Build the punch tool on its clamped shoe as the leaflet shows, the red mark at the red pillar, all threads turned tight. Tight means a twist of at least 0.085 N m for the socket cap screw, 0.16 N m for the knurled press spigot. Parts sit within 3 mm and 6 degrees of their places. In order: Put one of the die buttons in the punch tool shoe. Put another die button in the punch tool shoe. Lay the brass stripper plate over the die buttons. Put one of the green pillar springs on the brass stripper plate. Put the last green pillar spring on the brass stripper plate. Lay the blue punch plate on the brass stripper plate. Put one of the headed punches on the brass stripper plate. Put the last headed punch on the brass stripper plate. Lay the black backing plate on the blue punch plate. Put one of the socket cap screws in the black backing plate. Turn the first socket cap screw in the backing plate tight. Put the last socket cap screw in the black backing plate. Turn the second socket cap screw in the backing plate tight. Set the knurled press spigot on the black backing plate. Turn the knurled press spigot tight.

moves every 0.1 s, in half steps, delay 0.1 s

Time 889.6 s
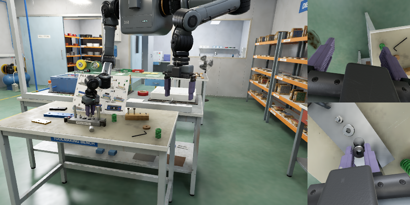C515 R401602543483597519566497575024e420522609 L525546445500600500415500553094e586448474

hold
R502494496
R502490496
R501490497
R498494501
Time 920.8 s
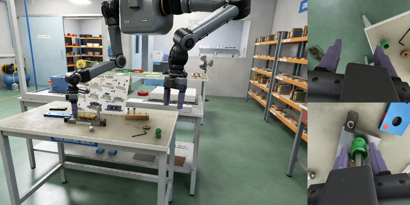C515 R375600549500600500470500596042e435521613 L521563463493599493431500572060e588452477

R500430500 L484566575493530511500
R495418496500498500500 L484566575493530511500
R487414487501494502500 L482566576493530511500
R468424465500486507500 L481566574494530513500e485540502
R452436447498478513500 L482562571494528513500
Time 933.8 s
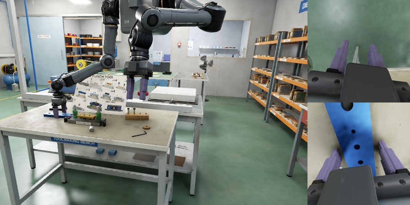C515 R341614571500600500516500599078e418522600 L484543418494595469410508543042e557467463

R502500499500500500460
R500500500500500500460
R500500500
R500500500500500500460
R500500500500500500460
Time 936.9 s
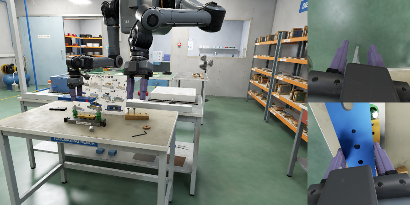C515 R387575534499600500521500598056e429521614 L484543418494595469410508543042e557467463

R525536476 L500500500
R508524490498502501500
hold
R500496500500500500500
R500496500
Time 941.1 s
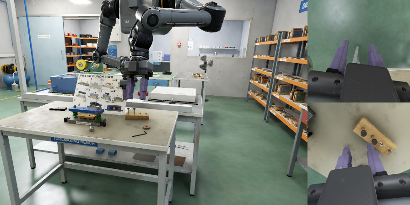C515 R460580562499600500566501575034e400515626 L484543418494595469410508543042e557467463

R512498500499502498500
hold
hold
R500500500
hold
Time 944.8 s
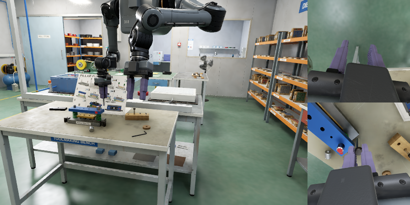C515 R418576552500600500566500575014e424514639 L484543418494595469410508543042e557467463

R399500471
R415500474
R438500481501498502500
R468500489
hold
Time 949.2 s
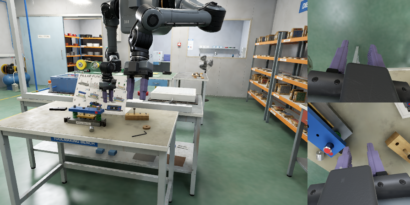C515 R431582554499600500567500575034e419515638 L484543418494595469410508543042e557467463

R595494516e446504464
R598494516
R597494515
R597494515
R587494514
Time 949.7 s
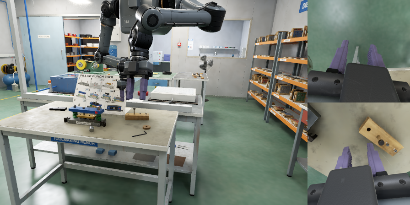C515 R460581560499600500567501574034e402517619 L484543418494595469410508543042e557467463

R569494510
R544496504
R521496499
R504498500
R500500500500500500500
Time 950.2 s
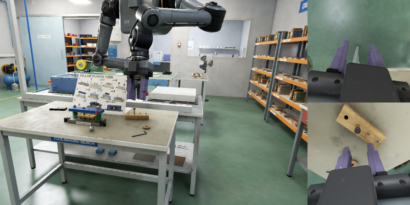C515 R473580562499600500567500574034e404519611 L484543418494595469410508543042e557467463

hold
R501500497
R497510499
R491528508
R486546515
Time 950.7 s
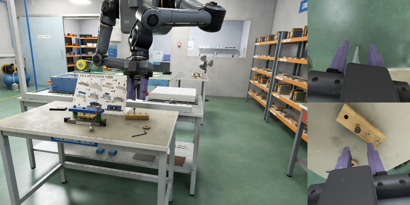C515 R472581562499600500567501574034e405519612 L484543418494595469410508543042e557467463

R484558516
R487556513
R492546507
R497532499
R499518498
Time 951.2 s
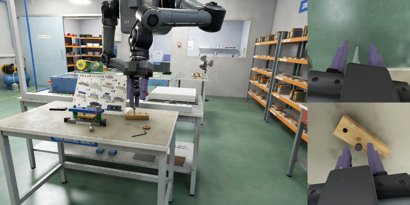C515 R469594566499600500567500574034e416517629 L484543418494595469410508543042e557467463

R500508500
hold
hold
R500500500500500500466
hold
hold
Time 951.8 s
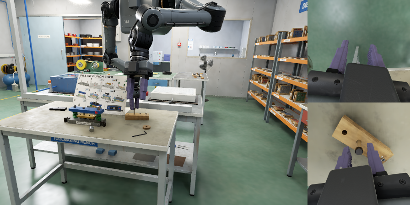C515 R469597566499600500567500574034e418517630 L484543418494595469410508543042e557467463

hold
hold
hold
hold
hold
R499472498
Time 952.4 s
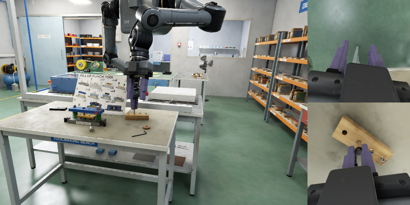C515 R469597566499600500567500574014e418517630 L484543418494595469410508543042e557467463

R498440497
R484418493
R466414490e406492435
R435436480
R411464471
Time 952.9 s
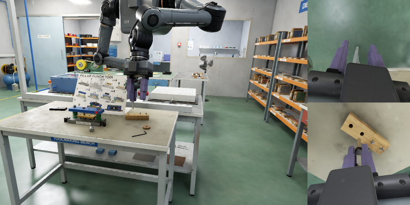C515 R465581564499600499567501574014e401517618 L484543418494595469410508543042e557467463

R403486469
R398496465
R394500463499498503500
R393500464
R391500465
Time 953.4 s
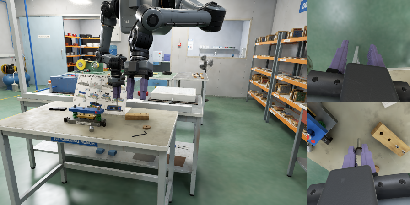C515 R439576555500600500567500574014e405514632 L484543418494595469410508543042e557467463

R393500464
R393502464501498502500
R396502466
R415500474
R438500481
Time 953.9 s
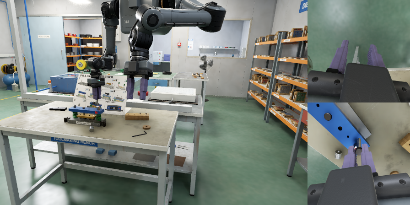C515 R410576545500600500566500575014e420518629 L484543418494595469410508543042e557467463

R465500488
R488500495
R498500501
hold
R498502501
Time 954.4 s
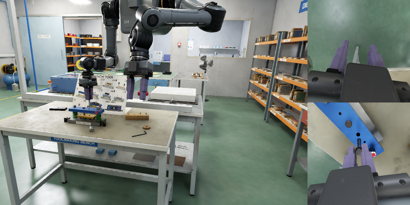C515 R401576542499600501566500575014e421519625 L484543418494595469410508543042e557467463

R492510507498498501500
R488516512
R493518509498500501500
R497514502
R500508500
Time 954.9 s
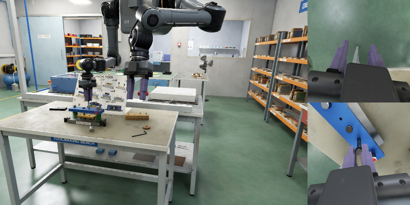C515 R400579544499600499565501576014e426519625 L484543418494595469410508543042e557467463

hold
hold
R500520500
R500542500
R500548500
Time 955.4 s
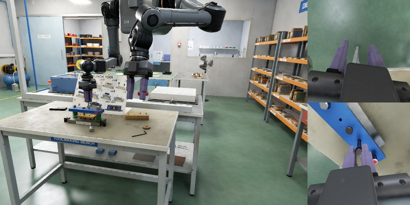C515 R400582544499600499566502576014e430519624 L484543418494595469410508543042e557467463

R500542500
R500530500
R500516500
hold
hold
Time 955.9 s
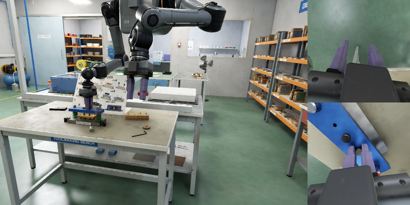C515 R400591544498600499566502575014e440520619 L484543418494595469410508543042e557467463

R498502501500500500511
hold
R498500501
R500494500500500500540
R500466500500500500540
R493440504500498500527
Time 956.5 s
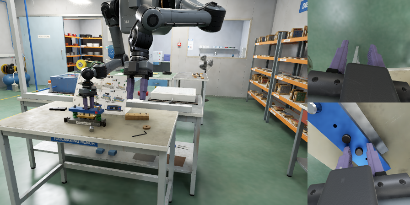C515 R400590544499600499566501575047e437520621 L484543418494595469410508543042e557467463

R470436524500492500500
R450446546500486500500
R435468559502482499500
R425488565502480499500
R421498567500478500500
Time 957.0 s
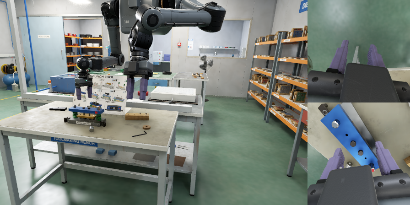C515 R389577553498600499558502581066e432518628 L484543418494595469410508543042e557467463

R421500570500478500500
R420500573502478499500
R419500571503478501500
R419500571501478502500
R419500571500480500500
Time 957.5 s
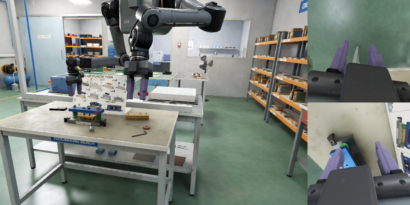C515 R367576572500600499540501592066e442519620 L484543418494595469410508543042e557467463

R420500568500480500500
R418500569501478502500
R419500571501478502500
R418502569503478501500
R420512568503478501500
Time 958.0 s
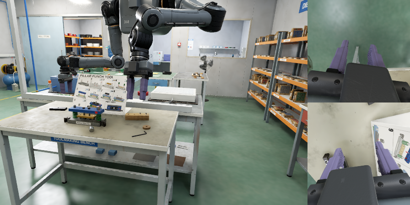C515 R345577591500600499520501598066e433522607 L484543418494595469410508543042e557467463

R425526565501480502500
R440554552501484502500
R457576537501488502500
R476574521
R486558511501498502500
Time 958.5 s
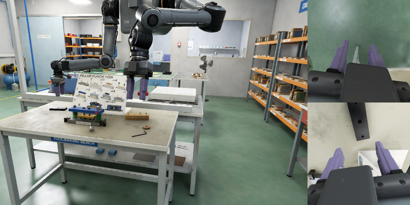C515 R327588607500600499503501600066e416521602 L484543418494595469410508543042e557467463

R493534504
hold
hold
hold
R491520501500498500500
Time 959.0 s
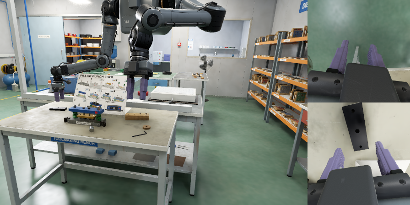C515 R325596608499600500502500600066e413521601 L484543418494595469410508543042e557467463

R481544500
R477554500500498500500
R479556501
R488550500
R496540500
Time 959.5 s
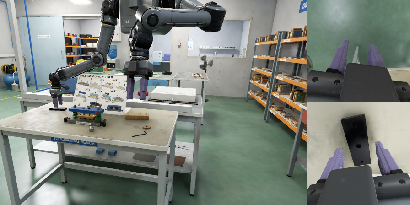C515 R320609608500600500500500600066e404519600 L484543418494595469410508543042e557467463

R500528500
R500516500
hold
hold
R500500500500500500460
R500502500500500500460
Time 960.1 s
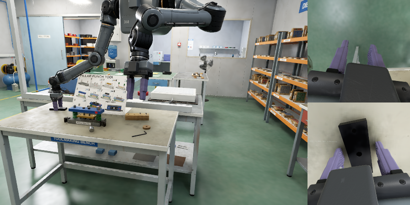C515 R320614608499600500500500600066e400518600 L484543418494595469410508543042e557467463

R500500500500500500460
hold
hold
R500500500500500500460
R500500500500500500490
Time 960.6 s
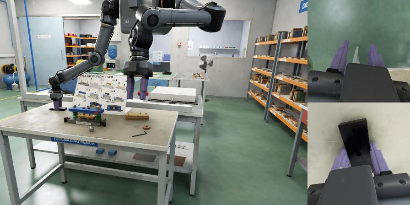C515 R320614608500600500500500600044e400518600 L484543418494595469410508543042e557467463

R500500500500500500490
R500500500500500500490
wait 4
R500474500
R502444499
R503420494
R507402489
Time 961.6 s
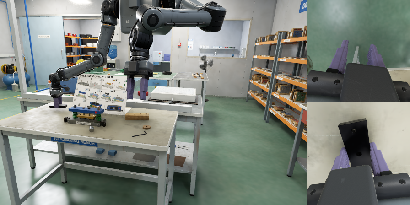C515 R321606608500600500500500600044e404519600 L484543418494595469410508543042e557467463

R513398483
R521402476500502500500
R535416461500504500500
R547432446500504500500
R561456434500504500500
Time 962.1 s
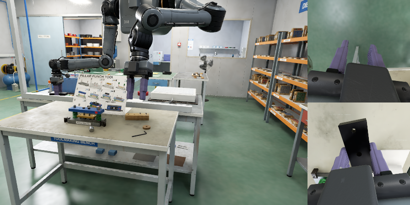C515 R328581601499600500502500600044e416522603 L484543418494595469410508543042e557467463

R567476428500506500500
R569490424499506498500
R569496424499506498500
R567498425498506501500
R569498424498506501500
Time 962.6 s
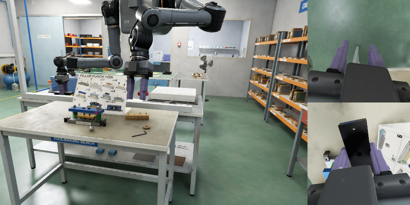C515 R347577581499600500507500600044e431522608 L484543418494595469410508543042e557467463

R569496424500506500500
R567496425500506500500
R568498427499506498500
R569498424499504498500
R569496424500504500500
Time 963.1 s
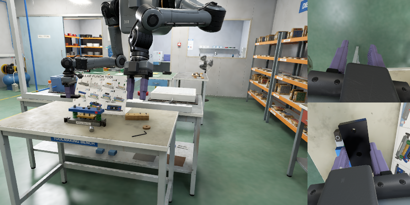C515 R367578560499600500513500599044e435521616 L484543418494595469410508543042e557467463

R569496424498506501500
R567498425498506501500
R569498424500506500500
R567504425500506500500
R562514428499506498500
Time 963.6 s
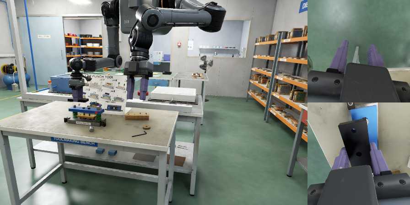C515 R387578540499600500519500598044e428521619 L484543418494595469410508543042e557467463

R544528449
R523534472
R508522490
R501506497
hold
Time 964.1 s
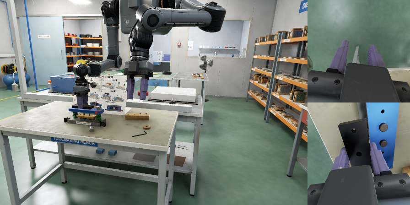C515 R395585531500600500521500598044e429522611 L484543418494595469410508543042e557467463

hold
R500498523
R500502547501502502500
R499510566
R499514566
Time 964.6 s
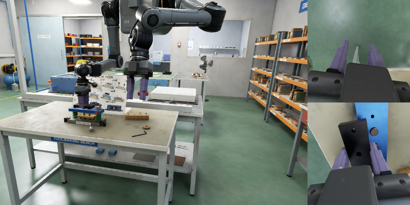C515 R395586537499600500522500598044e430521615 L484543418494595469410508543042e557467463

R501514541
R499514514
R499512498
R499510498
R498504501
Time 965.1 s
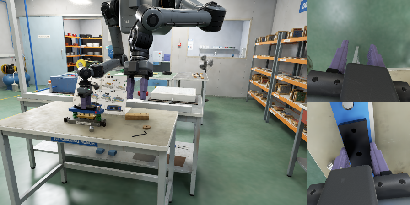C515 R395591545499600500522500598044e438520620 L484543418494595469410508543042e557467463

hold
hold
hold
R500502500501500502510
R500500500501500502509
hold
